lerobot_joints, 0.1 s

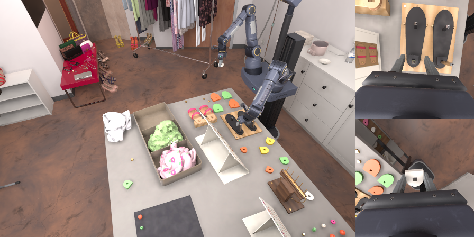R joints -6 7 -6 120 -24 56 53, 353 -249 207, 0 0 -100, -63 -78 0, 46. L joints 19 45 -22 71 20 71 -134, 505 400 105, -1 -42 -91, -100 3 -1, 52. Torso joints 558. Base. Camera 1206 1257 1241, -18 -68 -71, -95 32 -7
{"right_j1.pos": -5.9, "right_j2.pos": 6.7, "right_j3.pos": -5.7, "right_j4.pos": 119.9, "right_j5.pos": -23.8, "right_j6.pos": 55.6, "right_j7.pos": 53.1, "right_grip.pos": 42, "left_j1.pos": 18.7, "left_j2.pos": 45.1, "left_j3.pos": -21.9, "left_j4.pos": 70.5, "left_j5.pos": 20.0, "left_j6.pos": 70.6, "left_j7.pos": -133.9, "left_grip.pos": 48, "t1.pos": 557.7, "forward.pos": 0.0, "left.pos": 0.0, "turn_left.pos": 0.0}

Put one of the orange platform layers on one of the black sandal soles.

{"right_j1.pos": -5.9, "right_j2.pos": 6.7, "right_j3.pos": -5.7, "right_j4.pos": 119.9, "right_j5.pos": -23.8, "right_j6.pos": 55.7, "right_j7.pos": 53.1, "right_grip.pos": 33, "left_j1.pos": 10.6, "left_j2.pos": 37.9, "left_j3.pos": -23.6, "left_j4.pos": 80.3, "left_j5.pos": 16.2, "left_j6.pos": 66.6, "left_j7.pos": -129.0, "left_grip.pos": 84, "t1.pos": 557.2, "forward.pos": 0.1, "left.pos": -0.1, "turn_left.pos": 0.0}
